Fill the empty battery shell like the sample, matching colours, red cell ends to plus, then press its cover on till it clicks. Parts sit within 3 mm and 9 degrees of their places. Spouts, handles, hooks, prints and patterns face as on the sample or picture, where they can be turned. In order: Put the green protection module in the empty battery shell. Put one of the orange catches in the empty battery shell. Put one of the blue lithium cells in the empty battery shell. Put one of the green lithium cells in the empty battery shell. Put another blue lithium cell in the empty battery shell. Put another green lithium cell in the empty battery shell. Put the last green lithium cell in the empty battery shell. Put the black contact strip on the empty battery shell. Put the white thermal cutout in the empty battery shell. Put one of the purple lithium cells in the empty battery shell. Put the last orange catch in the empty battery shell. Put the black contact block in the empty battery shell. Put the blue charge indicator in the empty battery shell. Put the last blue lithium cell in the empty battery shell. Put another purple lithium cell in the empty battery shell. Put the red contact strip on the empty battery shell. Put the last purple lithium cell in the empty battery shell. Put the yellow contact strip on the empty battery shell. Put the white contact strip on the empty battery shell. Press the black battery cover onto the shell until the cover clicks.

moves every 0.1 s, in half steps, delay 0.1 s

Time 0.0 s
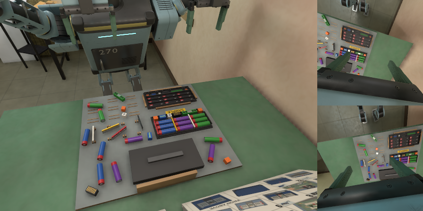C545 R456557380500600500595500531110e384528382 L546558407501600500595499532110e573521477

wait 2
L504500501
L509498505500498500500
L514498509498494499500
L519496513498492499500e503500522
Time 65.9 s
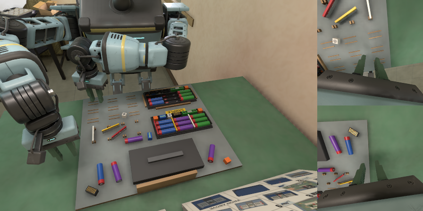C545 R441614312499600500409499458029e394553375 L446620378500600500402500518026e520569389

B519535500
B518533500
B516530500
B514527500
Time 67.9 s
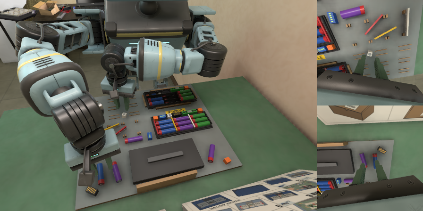C545 R467614303499600500409499458029e422553365 L471620369500600500402500518026e548570379

L502530498
L502532498
L500532500
L500526500
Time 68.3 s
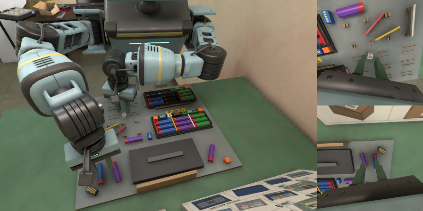C545 R467614303499600500409499458029e422553365 L472626369500600500402500519026e548573379

L500518500
L500510500
hold
hold
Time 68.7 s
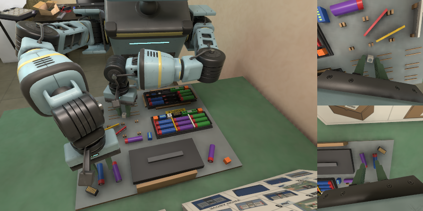C545 R467614303499600500409499458029e422553365 L472630369500600500402500519026e548575379

L500500500500500500487
hold
hold
hold
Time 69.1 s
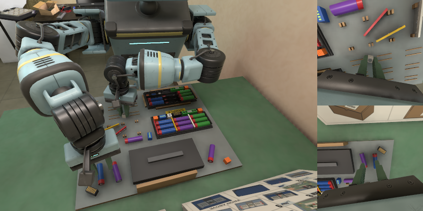C545 R467614303499600500409499458029e422553365 L472630369500600500402500519015e548575379

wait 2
R507508507 L500494500
R514520514 L500484500
R523532524 L503466505500498500500
R526536528 L512454512500496500500
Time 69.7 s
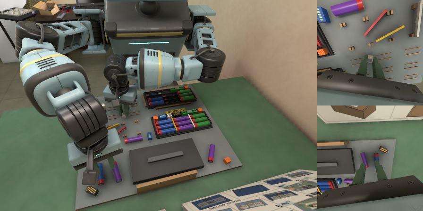C545 R468616304499600499409499457029e421553365 L472629369500600500402500519015e548575379

R519524521 L533458535500488500500e536472500
R509510509 L557470561500480500500e563478500
L584484586500470500500e583486503
R500500500 L601496603500464498500e596496507
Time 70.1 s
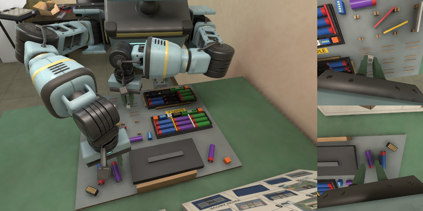C545 R472621309499600499409499457029e421554365 L478620376500600499401500511015e556569378

L607504610500462498500e593494512
R500500500500502500500 L601512607502464498500
L582514586502472500500
L558516560502480500500
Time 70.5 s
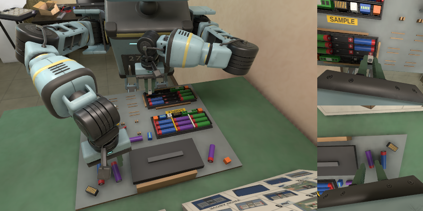C545 R472621309499600500409499458029e421554365 L500621398500600499401500485015e575568381

L530512531
L510506512500496498500
hold
hold
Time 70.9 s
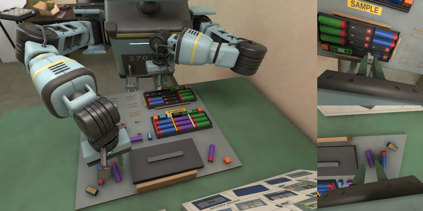C545 R472621309499600499409499458029e421554365 L508623406500600499403499475015e581570383

hold
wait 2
R500510500500498500500 L502504500502500500500
R502520500 L506508501504500501500
R500530498 L504514499
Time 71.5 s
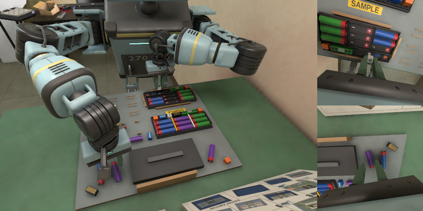C545 R472622309499600499409499458029e421555365 L508623406500600500403500475015e581570383

R500534498 L502520498
R500532500 L500522500
R500526502 L500518502
R500518500 L500514500
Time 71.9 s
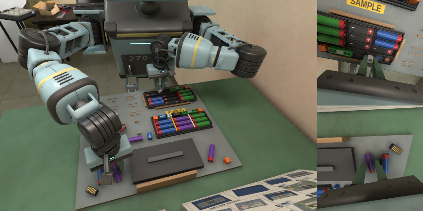C545 R472628308499600500410499457029e421558364 L508627406500600501403500475015e582573383

R500510500 L500510500
L500506500
L500504500
hold
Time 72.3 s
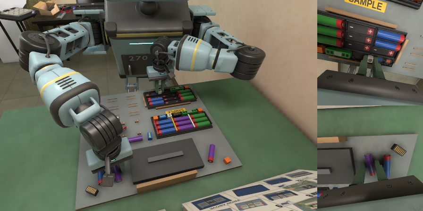C545 R472631309499600499410499457029e421559364 L508629406500600501403500475015e582574383

hold
R500500500500500500487 L500500500500500500504
hold
hold
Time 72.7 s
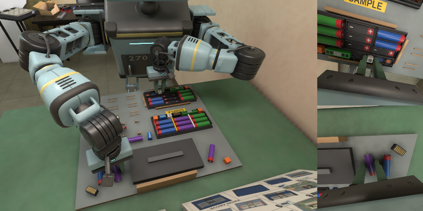C545 R472631309499600499410499457020e421559364 L508629406500600501403500475019e582574383

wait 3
R500494500 L500494500
R500484500 L500484498500498500500
R500466500 L508468489500494500500
R500452500 L516456474500486500507
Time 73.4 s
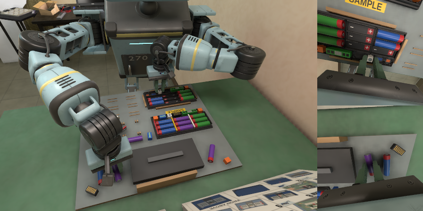C545 R472629309499600500410499457018e421559364 L508628406500600501403500475019e582573383

R500454500 L535460447500470500500
R503464505500498500500 L550474423500454500500
R513482520502490500500 L561488404500444500500e571494535
R524494542500482500500e493480507 L567494395498440500500e565496538
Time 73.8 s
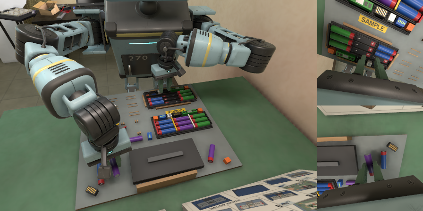C545 R472620309499600499410499457018e421555365 L515620396500600501411500455026e592570387

R539500573500468500500e489472508 L571498392498438500500e558500533
R554496597500456500500 L572498390498436500500e542500529
R561502615502448500500 L569502391500436500500e526504518
R565500619500446500500 L569500391500436500500e518504513
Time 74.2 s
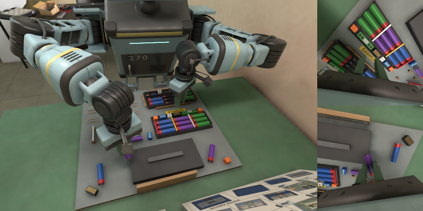C545 R481620323499600499422499438018e419550366 L530619373499600500440500420026e604569394

R568498624500444500500 L569500391498436498500e507500505
R568500626500444500500 L570498389498438498500e496498497
R566500624502444500500 L570498389498438500500e489496492
R566500622502444500500 L567500391498438500500
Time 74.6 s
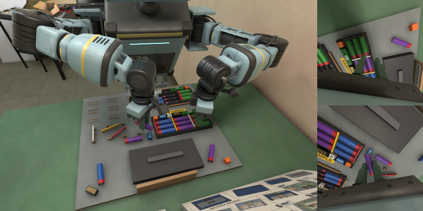C545 R495620349499600499453499412018e423546368 L545619349500600500483500401026e606570396

R566500622502446500500 L565508395498440500500
R566504622502446500500 L562516400498442498500
R565506617500448500500e580496508 L546518422498454498500
R560512610500450498500e581498513 L531520446498470498500
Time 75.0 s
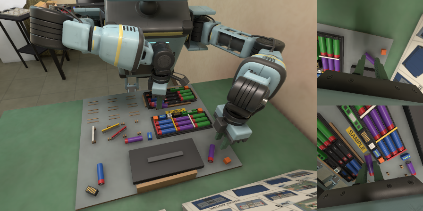C545 R509620375499600499492499400018e436544368 L559621327500600500528500404026e601571392

R547516588502460498500 L514514472498484500500
R531518559502472500500 L504508488
R518512529500486500500
R506506511
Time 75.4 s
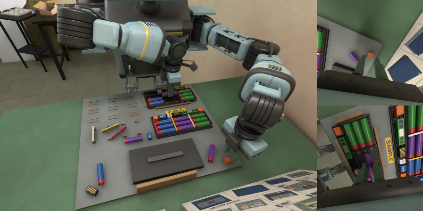C545 R520623394499600499522499402018e451544370 L564623319500600500542500409026e597572389

L498500500
hold
hold
hold
hold
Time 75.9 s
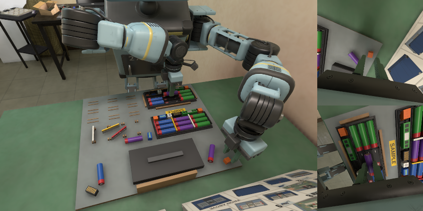C545 R520624395499600499524499403018e452545370 L564624319501600499541499409026e597572389

R502502498502498500500 L502506500
R503506496 L504514501
R503512496 L504522501
R502516498500498498500 L502522500
R500516500 L500520498
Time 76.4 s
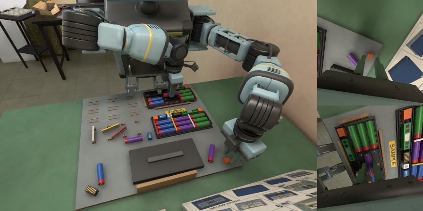C545 R521625395499600500524500403018e453546370 L564626319501600499541499409026e597573389

R498516500500500500500 L500518498
R500512500 L498514500
R502508500 L500508500
R500504500
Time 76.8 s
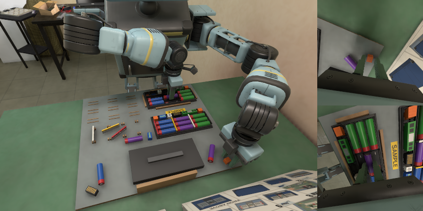C545 R521629395500600500525500403018e453548369 L564630319501600499541499409026e597575389

R500504500
hold
hold
hold
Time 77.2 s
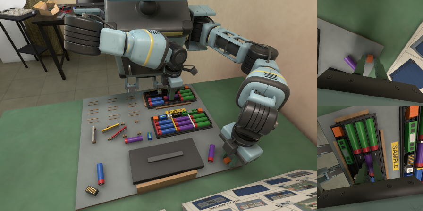C545 R521630395500600500525500403018e453548369 L564630319501600499541499409026e597576389

R500500500500500500504 L500500500500502500487
hold
hold
hold
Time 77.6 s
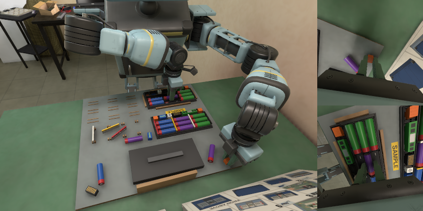C545 R521630395500600500525500403022e453548369 L564630319501600499540499409015e597576389

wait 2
R500492500 L500494502
R498484500 L500484502e502484502
R493468491500502500500 L500466500
R484456475500504500497 L498454500
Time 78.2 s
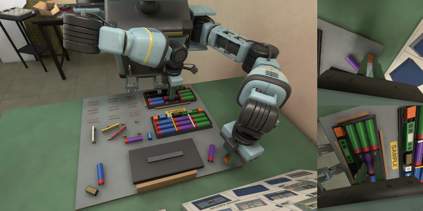C545 R521627395500600500525500403022e453547369 L564628319500600499541499409015e597574389

R466460446500508500500 L498458502
R449472421500514500500 L495468503
R438488403500518500500e418496491 L485486516
R432496392500518500500 L470496534500502500500
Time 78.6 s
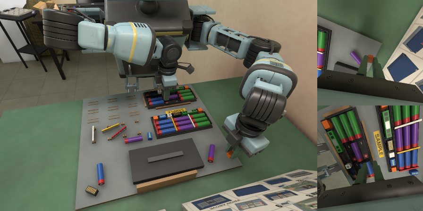C545 R512620382500600500517500401019e442545368 L564620320501600499541499409015e597570389

R428498388500518502500 L450500559500504500500
R428500388500520502500 L431500580500504500500e522494514
R428500390498520500500 L419502595502506500500e518490513
R428500390498518500500 L416500600502506500500e511496508
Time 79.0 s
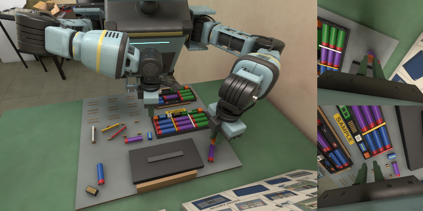C545 R497620358500600501503501400019e424547367 L552620334501600499538499408015e601570392

R428500388500518502500 L413502604502506500500
R430500388500520502500 L413502602502506500500
R430500388498520500500 L413502602502506500500e478492486
R428500388498520500500 L411502602502506500500
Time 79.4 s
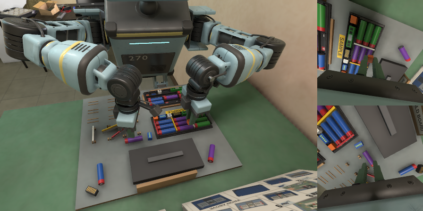C545 R481620334499600500489500401019e414551367 L534620356501600499534499406015e602570393

R428500388500520500500 L411502604500506500500
R430502388500518500500e509518493 L411502604502506500500
R432506392498518500500 L413502602502506500500
R437512399498518502500 L412502600500506500500
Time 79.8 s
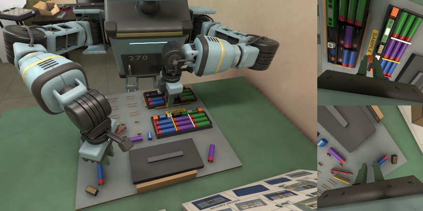C545 R466620310500600501475501403019e412556366 L515620378501600499530499404015e593568388

R451520422498514502500 L414504598500506500500
R470520445498508500500 L421508591502506502500e409490476
R486514472498504500500 L440512572502504502500
R496506489 L458512550502504500500
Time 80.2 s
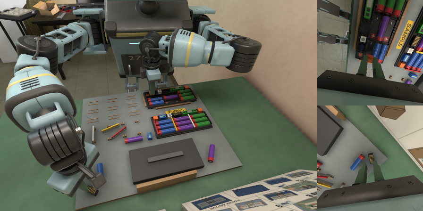C545 R456623296500600500466500406019e419562363 L498621398500600499525499403015e575566381

L478508527
R502500498 L491504509
hold
L500500500
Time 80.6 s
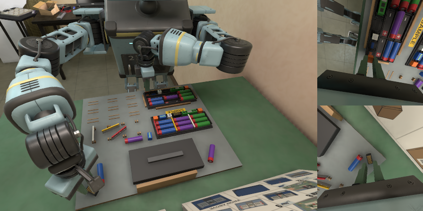C545 R456624295499600500466499406019e420563363 L493623403500600500524500403015e567566380

hold
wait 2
R500506500502502500500 L502504498500498502500
R502512500 L504508499
R502520500 L504514499
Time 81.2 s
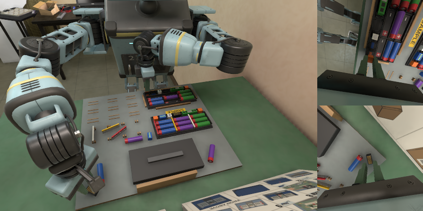C545 R456624295499600500465500406019e420563363 L494623403500600500525500403015e567567380

R500522500 L502518500
R500522500 L500520500
R500516498 L500518500
R500510500 L500514500
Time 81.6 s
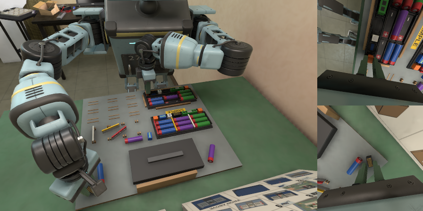C545 R456628295499600500465500406019e421565363 L494627403500600500525500403015e568569380

R500506500 L500510500
L500508500
hold
hold
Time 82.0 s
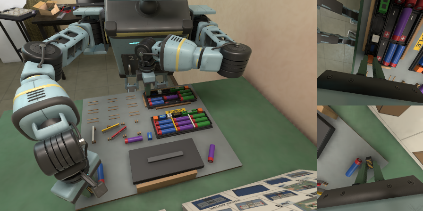C545 R456630295499600500465500406019e421566362 L494629403499600500525500403015e568570379

R500500500500500500495 L500502500500500500504
hold
hold
hold
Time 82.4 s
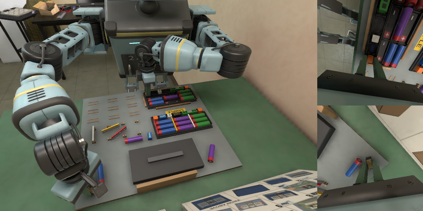C545 R456630295499600500465500406016e421566362 L494629403499600500525500403019e568571379

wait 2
R500494500 L500494500
R500484500 L500484498500498500500
R500468500 L508466489498492500500
R500454500 L518448476498484500500
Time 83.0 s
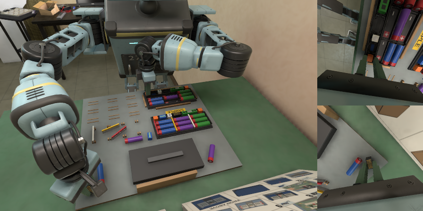C545 R456628295499600500465500406016e421566363 L494627402499600500526500403019e568570379

R500456500 L536440449500468500500
R503470507 L556444424502452500500
R511486520500496502500 L572462404502438502500
R522494540500494502500 L577480393500430500500
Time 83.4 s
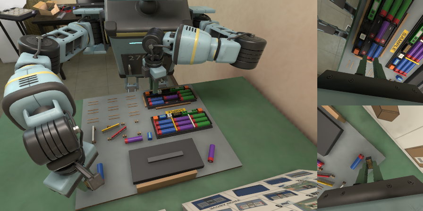C545 R456620296499600500465500406016e421562363 L503615390499600500552500414019e578564382

R534500566500490500500 L578492391498430500500
R545498588500486498500 L575498394498432498500e553494524
R554500608500484500500 L577500395500432500500e541494521
R561500617500482500500e475466516 L580498391500430500500e530498517
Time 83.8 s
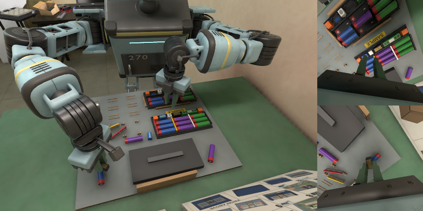C545 R465619311499600500474499404016e413557365 L520614366500600499587500451019e593564388

R562502621502480500500 L580500391500430500500e519502511
R562498621502480500500 L575498394498434498500
R562500621502482498500 L560498414498446498500
R564500623502482498500 L544500438498460500500
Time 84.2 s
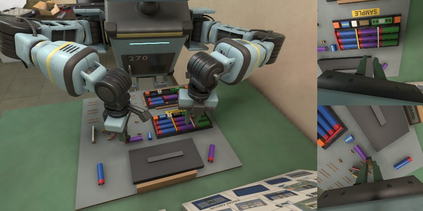C545 R478620337499600499487499401016e410551368 L537614344500600500600500499019e597564391

R564500623502480500500 L524502463498476500500
R564500621502480500500e549478497 L511500483
R564502621502482498500e559476499
R564500621502482498500 L498500500500500500500
